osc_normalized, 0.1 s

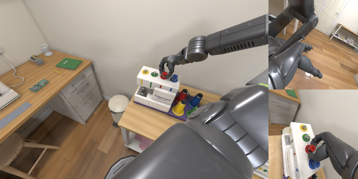R 314 -466 1024, 1 0 -100, 98 -21 0, 32, tips 15 23 124, 24 70 126, 6 70 125, -10 41 66, -21 39 59. L -83 334 539, -77 44 -47, 51 86 -3, 96, tips 15 12 123, 21 -106 124, 4 -106 125, -13 -107 122, -28 -104 102. Base. Head -37 49. Camera 59 -49 1419, 51 -40 -76, -61 -80 1

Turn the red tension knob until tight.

[0.000, 0.000, 0.000, -0.005, 0.002, -0.005, 0.35, 0.000, 0.000, 0.000, 0.000, -0.014, 0.000, 0.000, -0.006, 0.000, 0.000, 0.000, 0.000, 0.000, 0.000, 0.000, 0.000, 0.000, 0.000, 0.000, 0.000, 0.000, -1.00, 0.000, 0.000, 0.000, 0.000, 0.000, 0.000, 0.000, 0.000, 0.000, 0.000, 0.000, 0.000, 0.000, 0.000, 0.000, 0.000, 0.000, 0.000, 0.000, 0.000]
